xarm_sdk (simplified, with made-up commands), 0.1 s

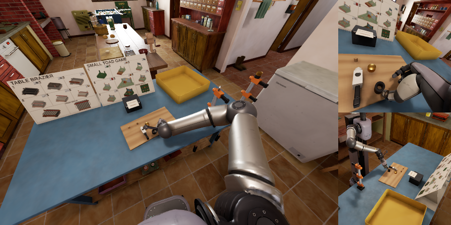R 521 -48 74, 21 38 -90, 87 -49 0, 24, tips 13 14 104, 13 64 105, 5 36 62, -8 33 55. Base. Head -15 49. Camera 126 -22 658, 64 -17 -75, -26 -97 0
arm.set_servo_cartesian([521.1, -47.7, 74.0, 179.7, -25.7, 61.0])
arm.set_gripper_position(251)
arm.move_thumb(12.5, 13.8, 104.2)
arm.move_index(12.9, 64.3, 105.2)
arm.move_middle(5.4, 36.2, 62.0)
arm.move_ring(-8.2, 33.5, 55.5)
base.move(0.0, 0.0, 0.0)
head.move(-15.0, 48.6)

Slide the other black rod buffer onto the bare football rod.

arm.set_servo_cartesian([525.2, -39.3, 49.3, 179.7, -25.7, 61.0])
arm.set_gripper_position(244)
arm.move_thumb(12.5, 13.8, 105.2)
arm.move_index(12.9, 65.3, 105.3)
arm.move_middle(5.5, 36.5, 61.4)
arm.move_ring(-8.2, 33.5, 55.6)
base.move(0.0, -0.2, 0.0)
